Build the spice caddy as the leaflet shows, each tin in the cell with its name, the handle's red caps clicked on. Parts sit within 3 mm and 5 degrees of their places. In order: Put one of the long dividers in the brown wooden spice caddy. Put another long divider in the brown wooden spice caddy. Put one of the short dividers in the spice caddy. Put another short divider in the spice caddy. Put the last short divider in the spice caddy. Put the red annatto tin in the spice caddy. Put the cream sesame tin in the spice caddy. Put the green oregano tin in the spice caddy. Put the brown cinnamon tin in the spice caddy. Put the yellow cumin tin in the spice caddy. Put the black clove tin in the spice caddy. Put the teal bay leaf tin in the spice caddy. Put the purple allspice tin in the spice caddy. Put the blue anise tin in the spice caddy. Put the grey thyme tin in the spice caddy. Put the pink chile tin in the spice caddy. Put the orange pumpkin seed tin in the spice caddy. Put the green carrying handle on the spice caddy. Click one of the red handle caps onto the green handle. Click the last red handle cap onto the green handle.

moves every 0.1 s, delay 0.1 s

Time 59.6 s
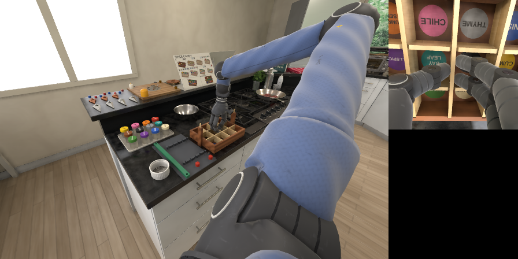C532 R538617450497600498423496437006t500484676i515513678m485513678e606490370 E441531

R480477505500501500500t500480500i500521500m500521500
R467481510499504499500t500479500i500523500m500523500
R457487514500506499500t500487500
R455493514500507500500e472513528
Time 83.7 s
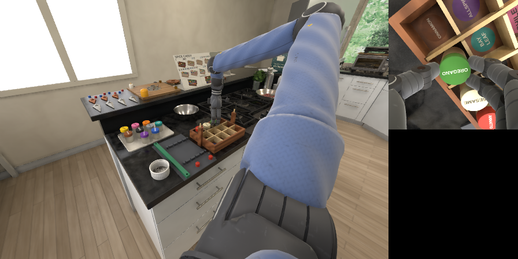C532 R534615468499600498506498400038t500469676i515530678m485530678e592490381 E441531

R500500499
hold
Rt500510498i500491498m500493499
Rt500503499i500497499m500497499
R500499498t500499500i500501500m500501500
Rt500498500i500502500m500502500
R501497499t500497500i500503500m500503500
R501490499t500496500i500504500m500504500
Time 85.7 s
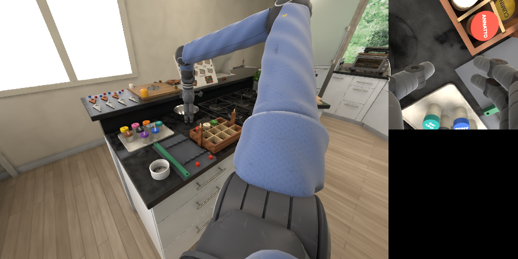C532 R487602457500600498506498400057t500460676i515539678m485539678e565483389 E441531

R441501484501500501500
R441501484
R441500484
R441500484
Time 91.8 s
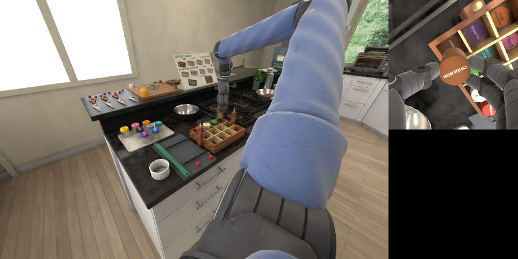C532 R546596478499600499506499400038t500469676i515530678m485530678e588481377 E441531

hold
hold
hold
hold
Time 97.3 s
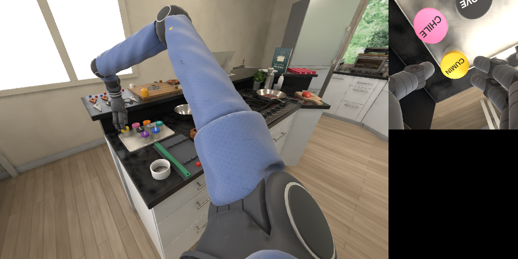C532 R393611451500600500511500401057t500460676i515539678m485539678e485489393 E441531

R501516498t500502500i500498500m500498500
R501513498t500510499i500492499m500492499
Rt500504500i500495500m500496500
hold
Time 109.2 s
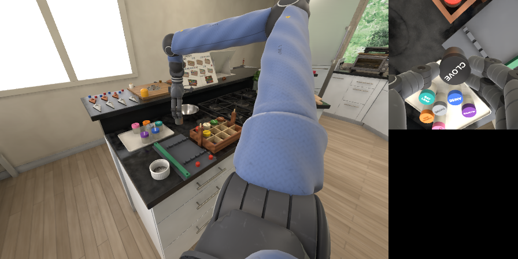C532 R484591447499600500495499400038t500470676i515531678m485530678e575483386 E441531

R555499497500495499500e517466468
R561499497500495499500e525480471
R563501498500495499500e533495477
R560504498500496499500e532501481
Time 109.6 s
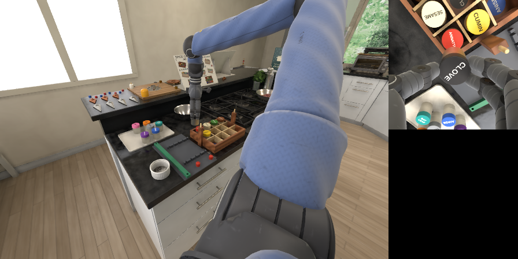C531 R510592446499600499502499400038t500470676i515531678m485530678e588474373 E441531

R553505499500497499500e526501483
R544505498500498499500
R533506497500498499500
R523507498
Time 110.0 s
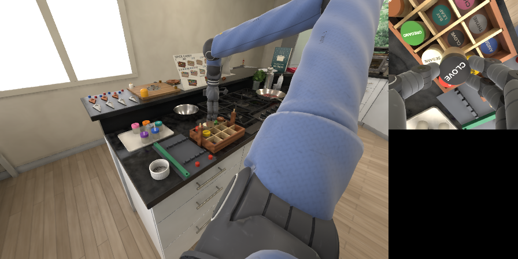C532 R529595446499600499506499400038t500470676i515531678m485530678e598474365 E441531

R514507499
R507506499
hold
hold
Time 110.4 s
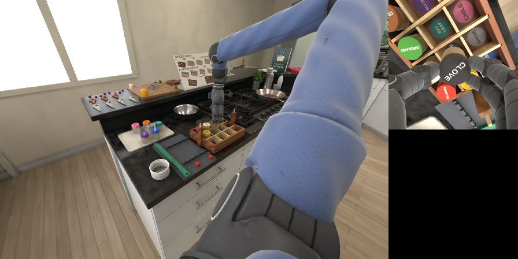C532 R533598446500600499507499400038t500470676i515531678m485530678e599475364 E441531

hold
R500498498
R500499498
R499506498
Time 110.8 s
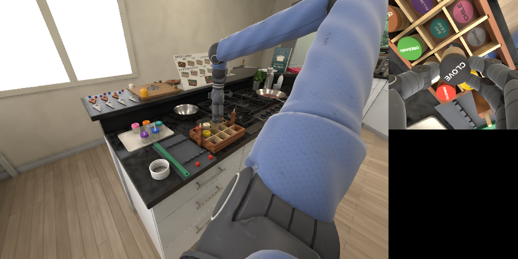C532 R533598446500600499506499400038t500470676i515531678m485530678e599475365 E441531

R498514498499500501500
R499522499
R500526499
R501524498
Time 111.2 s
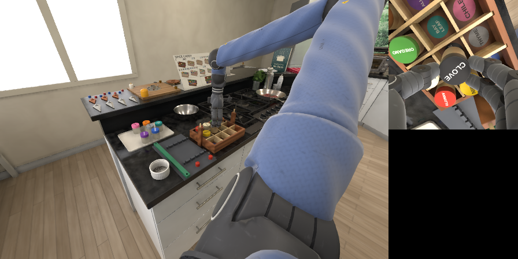C532 R532606446499600498507498400038t500470676i515531678m485530678e600478367 E441531

R500518498
R500512498
R500507498
R501502498
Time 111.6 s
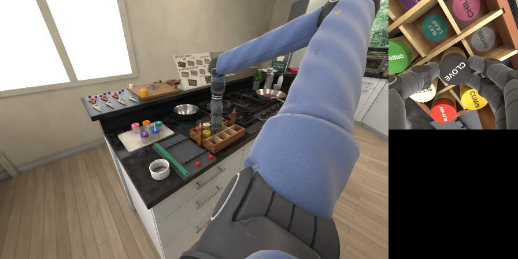C532 R532614445499600498507498400038t500470676i515531678m485530678e600483370 E441531

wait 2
R500500499
Rt500509497i500492498m500493498
R500499499t500503499i500497499m500498499
Rt500499500i500501500m500501500
Rt500498500i500502500m500502500
R501497498t500497500i500503500m500503500
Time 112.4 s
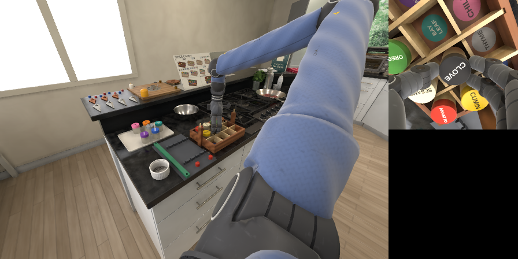C532 R532615446499600498507498400042t500468676i515533678m485532678e600484371 E441531

R501490498t500496500i500504500m500504500
R500482498t500492500i500507500m500507500
R496474499i500505500
R490470501
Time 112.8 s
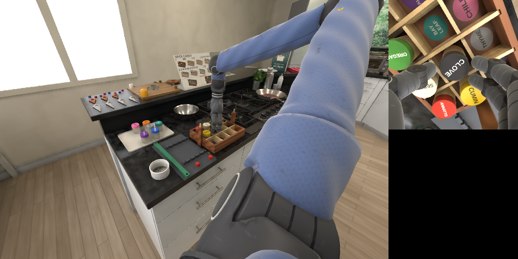C532 R532610445499600498507498400053t500462676i515538678m485537678e601482369 E441531

R476471505500498500500
R462477508500496500500t500499501
R453487510500495500500
R451495511500495500500e469511529
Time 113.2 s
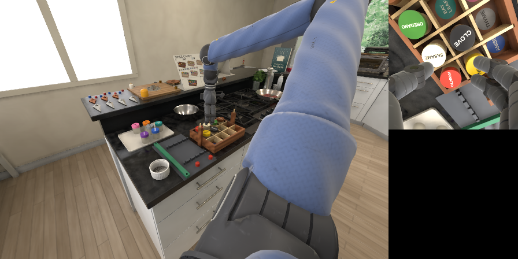C531 R517599449499600498511498401058t500459677i515539678m485539678e590478374 E441531

R451499510500494500500e468512529
R453501510501494500500e465508525
R454502509501494501500e468515525
R455503508501494501500e472522526
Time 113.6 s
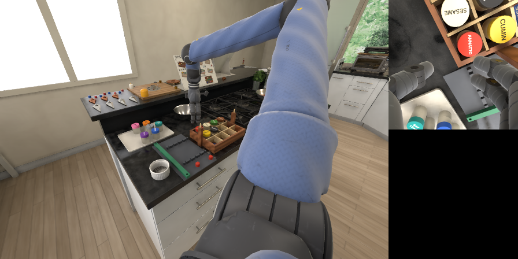C532 R499600454500600498519498402058t500459677i515539678m485539678e579480382 E441531

R457503509501493501500e470519524
R457503510501493501500e464508519
R456503509502494501500
R455502509502494501500
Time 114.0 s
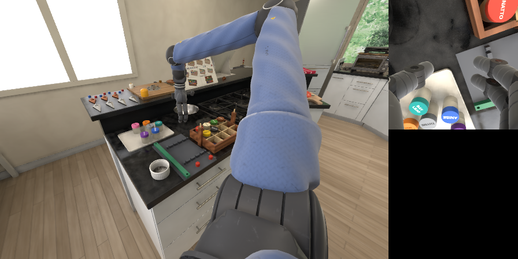C532 R477602459500600499530499405058t500459677i515539678m485539678e559484392 E441531

R453503510501494500500
R449504511501493501500
R450506511501494501500
R457506509501495501500
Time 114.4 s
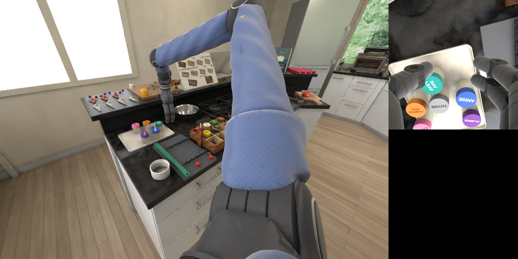C532 R456605465501600499539499408058t500459677i515539678m485539678e536483396 E441531

R465507507501497501500
R474508505501498501500
R484507503
R493506501
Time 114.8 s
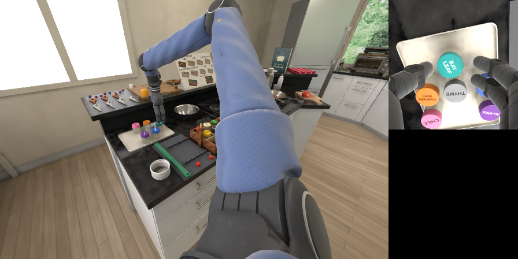C532 R444609467501600499542499409058t500459677i515539678m485539678e525484397 E441531

R498503499501500501500
hold
hold
hold
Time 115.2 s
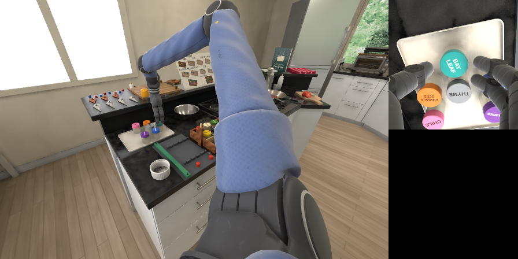C532 R443611468500600500542500409058t500459677i515539678m485539678e523485398 E441531

R501509499t500502500i500499500m500499500
R501517499t500511500i500490500m500490500
R501513499t500504499i500497500m500497500
R501503499t500512497i500490498m500490498
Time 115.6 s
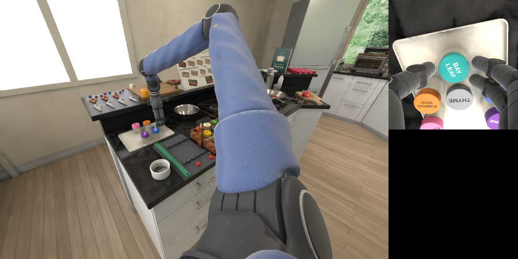C532 R443616468500600500542500409048t500464677i515535678m485535678e523487399 E441531

Rt500505500i500495500m500495500
Rt500503501
Rt500505499i500497500m500497500
Rt500515495i500489497m500489497
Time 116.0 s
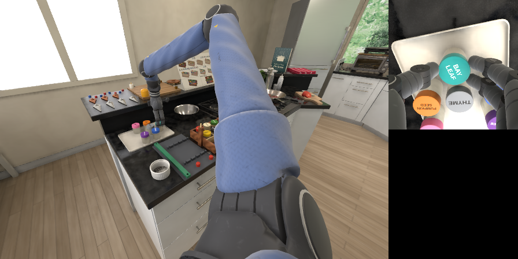C532 R443616468500600500542500409041t500468677i515531678m485531678e523488399 E441531

Rt500522492i500484495m500484495
R500497498t500518494i500486496m500486496
R500491498t500518494i500485496m500485496
R502483498t500517495i500486496m500486496
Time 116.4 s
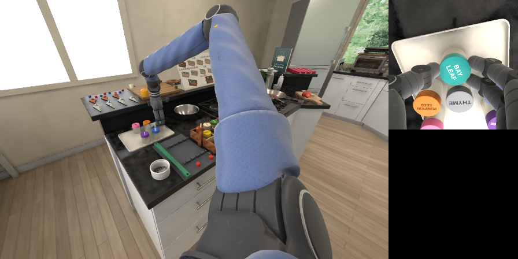C532 R443615468500600500542500409038t500470676i515530678m485530678e523487399 E441531

R506475498
R513470497t500516496i500487497m500487497
R526470496500502500500e522493496
R539473495500503500500e534496496
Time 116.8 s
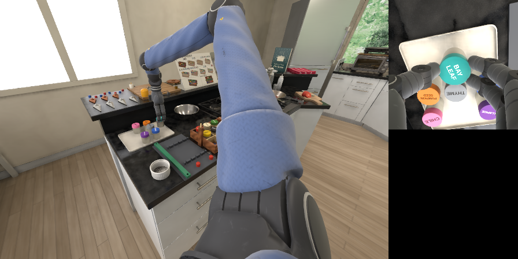C532 R447605467500600501542501409038t500470676i515531678m485530678e527483397 E441531

R550480494500504500500t500515495i500488497m500488497
R555486493500506499500t500513496i500489497m500489497
R556491492499506499500t500512496m500490497
R555493492499506499500i500490498
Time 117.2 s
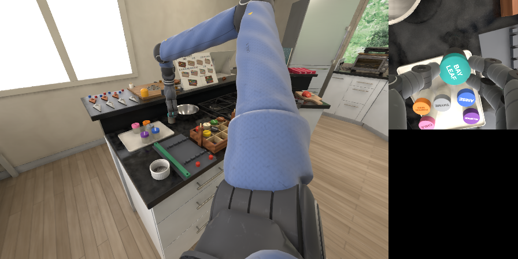C532 R471598465499600500534501406038t500470676i515531678m485530678e553481392 E441531

R553495492499507499500t500511497m500490498
R552495493500507499500t500512497e532494486
R553495493500507499500e522478478
R555493492500507499500e525482478
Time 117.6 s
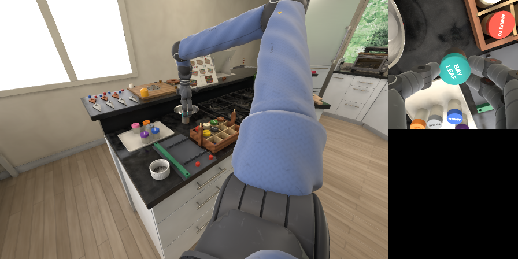C532 R494597462499600500524500403039t500469676i515531678m485530678e570478384 E441531

R557493491499507499500t500511497i500491498m500491498e532496482
R558495492499507499500e534502484
R557496493500506499500t500510497i500492498m500492498
R556496493500506499500
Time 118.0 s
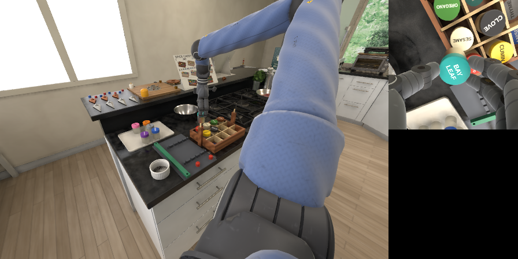C532 R519595459499600500514500401039t500469676i515531678m485530678e587476375 E441531

R553496493500505499500
R547498493500504499500
R539501494500503499500
R530503495500502499500
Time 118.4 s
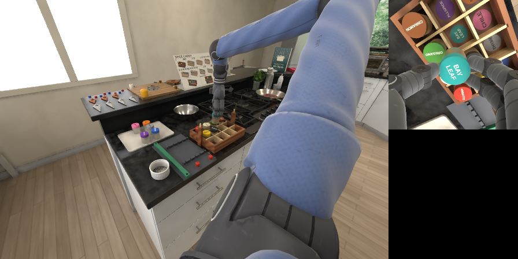C532 R537595457499600500508500400039t500469676i515531678m485530678e596476368 E441531

R521505497
R512505498
R505504498
hold
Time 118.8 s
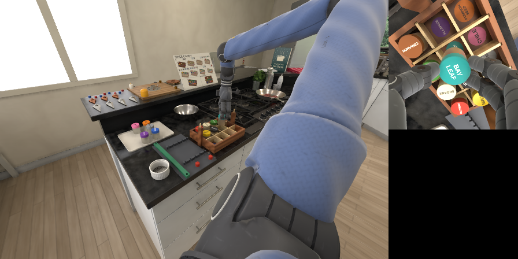C532 R545598456499600500507500400039t500469676i515531678m485530678e601477365 E441531

hold
hold
hold
R500505498
R499514498499500499500
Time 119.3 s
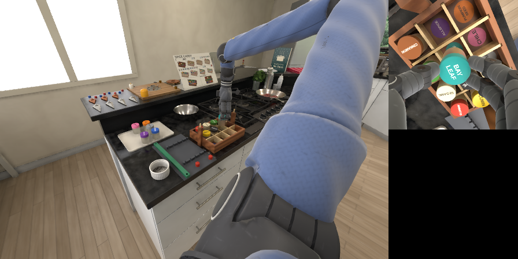C532 R545598456500600500507500400039t500469676i515531678m485530678e601476365 E441531

R499522498
R500526499
R501524498
R500519498
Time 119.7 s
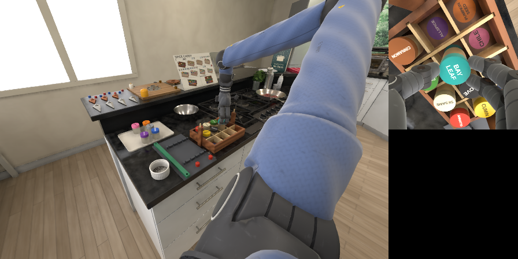C532 R545608456501600499507498400039t500469676i515531678m485530678e601481369 E441531

R500512498
R500507498
hold
hold
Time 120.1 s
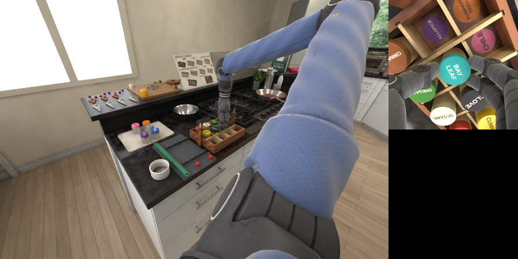C532 R545614456501600499507499400039t500469676i515531678m485531678e601484371 E441531

Rt500505499i500496499m500496499
R500499499t500501500i500500501m500500501
Rt500499500i500501500m500501500
R500497498t500497500i500503500m500503500
R500491498t500496500i500504500m500504500
R499483498t500492500i500507500m500508500
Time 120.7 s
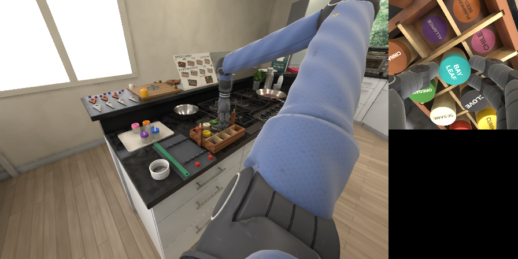C532 R545614456501600499507499400044t500467676i515533678m485533678e601484371 E441531

R496474498m500506500
R490469497
R475470494
R460476491
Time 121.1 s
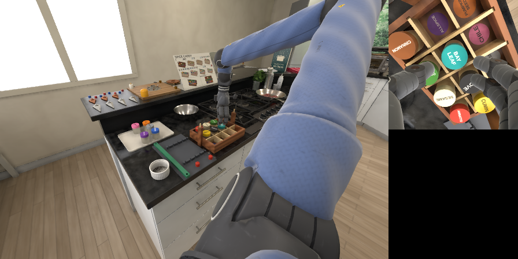C532 R539602455501600499507499400057t500460676i515539679m485539679e599479368 E441531

R449486489
R443494489
R441500488500501501500
R440502488e472507523
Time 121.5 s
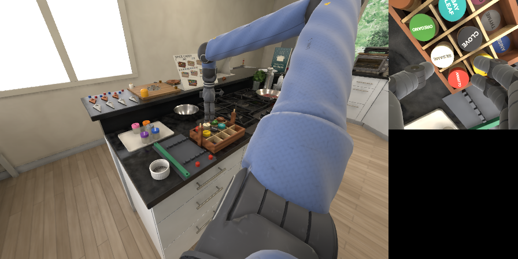C532 R519598451501600499507499400057t500460676i515540679m485540679e592478373 E441531

R440503487
R440503487
R441504487
R441503488
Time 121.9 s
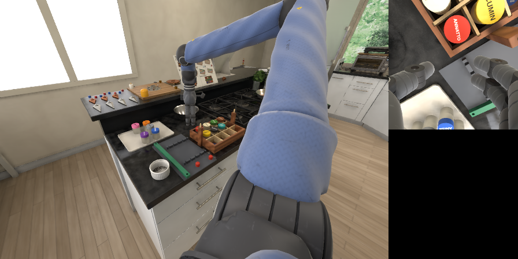C532 R489601446501600499506499400057t500460676i515540679m485540679e574480384 E441531

R441503488
R441503487
R440503487
R441502488
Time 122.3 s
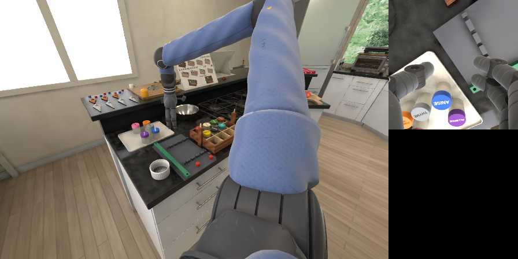C532 R463603441502600500506500400057t500460676i515540679m485540679e553478390 E441531

R442503489
R445504489500500502500
R451505490
R459506491
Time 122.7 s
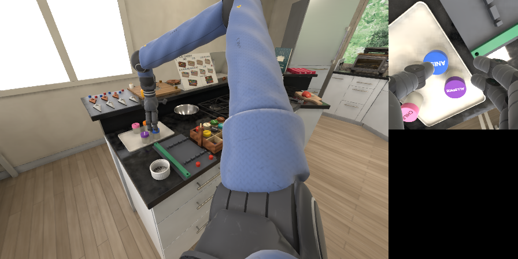C532 R442605438501600499506499400057t500460676i515540679m485540679e537477392 E441531

R469507494
R478507495
R487506497
R495505498
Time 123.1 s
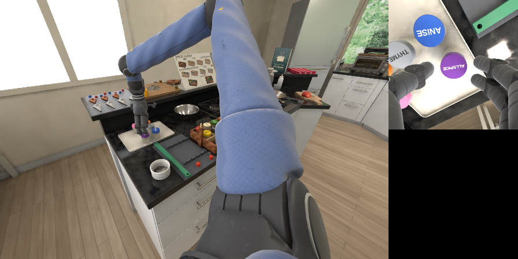C532 R429610435501600500506500400057t500460676i515540679m485540679e523478394 E441531

hold
hold
R500498499
hold
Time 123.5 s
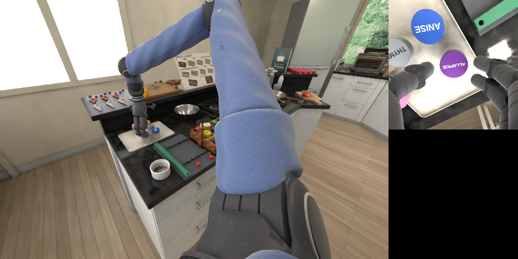C532 R429611435500600500506500400057t500460676i515540679m485540679e522479394 E441531

R500500498t500504500i500495499m500495499
R501509499t500507500i500493499m500493499
R501517499t500507499i500494499m500494499
R501513499t500502500i500498500m500498500
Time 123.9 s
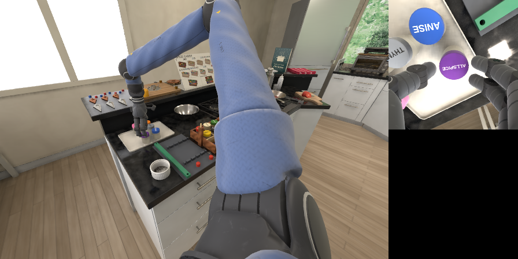C532 R429615436500600500506500400046t500465676i515534678m485534678e521481395 E441531

Rt500504500i500496500m500496500
hold
Rt500504500i500496500m500496500
Rt500506498i500496499m500496499
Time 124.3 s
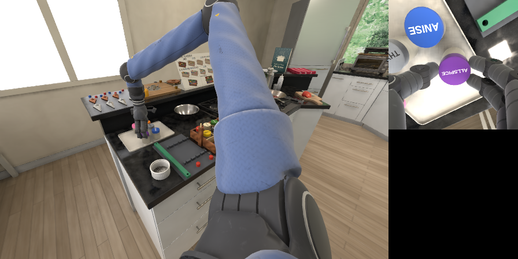C532 R429616435500600500506500400041t500468677i515532678m485531678e522481395 E441531

Rt500516495i500489497m500489497
Rt500523492i500483495m500483495
R500497499t500520493m500484495
R501490499m500484496
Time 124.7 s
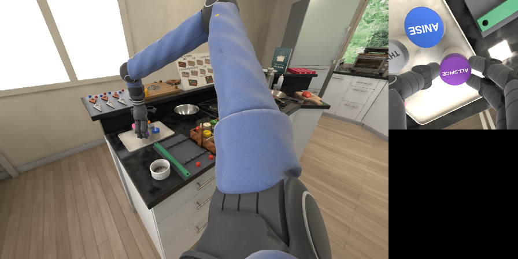C532 R429616436500600500506500400038t500470676i515531678m485530677e522481395 E441531

R501480499t500518494i500484496m500485496
R503470499
R507463499t500517495i500485496m500486497
R516456502t500516495i500486496
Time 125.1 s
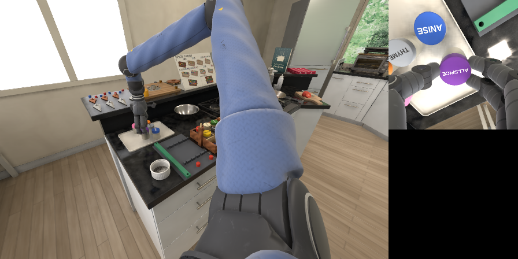C532 R430607436500600500506500400038t500470676i515531678m485530677e524478393 E441531

R527454506m500487496
R542462509t500515496i500487497m500488497
R554474512
R560487514
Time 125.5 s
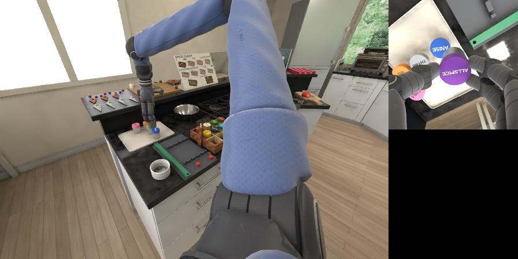C532 R444590439499600500506500400038t500470676i515531678m485530678e536471388 E441531

R562496514t500514496i500488497m500489497
R562501513i500489497
R562502513t500513496m500490497
R563502514
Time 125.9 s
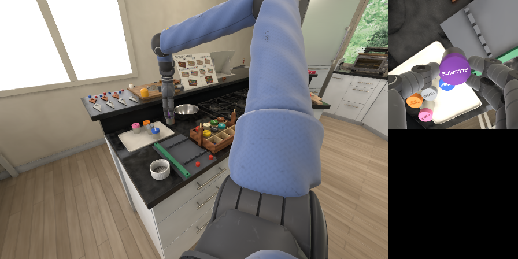C532 R470589445499600499506499400038t500470676i515531678m485530678e558472385 E441531

R563502514
R563501513
R563501513
R563501514501500498500
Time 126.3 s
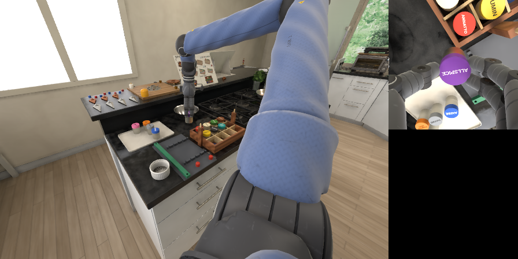C532 R500591452498600499506499400038t500470676i515531678m485530678e581477379 E441531

R563502514
R564502514
R564501514
R562501514
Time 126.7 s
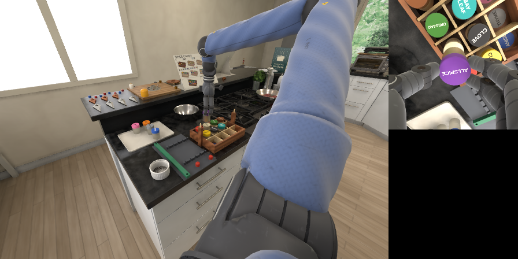C532 R527592459499600499506499400038t500470676i515531678m485530678e593478372 E441531

R560502513
R554504512
R546505510
R534507507
